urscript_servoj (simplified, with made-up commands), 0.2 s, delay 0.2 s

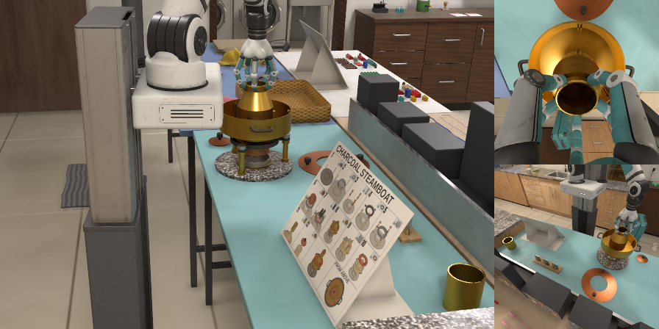R joints -67 39 95 0 46 -157, 288 530 293, 0 0 -100, -72 -69 0, 64, tips 0 -39 146, 38 -12 146, 24 33 146, -24 33 146, -38 -12 146. Torso joints 860. Base. Camera 136 -1436 847, 6 92 -39, 100 -6 2
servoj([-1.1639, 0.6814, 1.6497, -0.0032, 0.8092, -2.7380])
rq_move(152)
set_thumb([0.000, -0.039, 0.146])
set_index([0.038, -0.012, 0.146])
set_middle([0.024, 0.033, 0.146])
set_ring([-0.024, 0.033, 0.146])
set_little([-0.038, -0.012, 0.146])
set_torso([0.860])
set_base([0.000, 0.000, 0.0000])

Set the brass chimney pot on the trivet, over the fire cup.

servoj([-1.1645, 0.6910, 1.6521, -0.0033, 0.7976, -2.7376])
rq_move(176)
set_thumb([0.000, -0.015, 0.136])
set_index([0.005, -0.004, 0.130])
set_middle([0.004, 0.004, 0.130])
set_ring([-0.004, 0.004, 0.131])
set_little([-0.007, 0.000, 0.131])
set_base([0.000, 0.000, -0.0001])
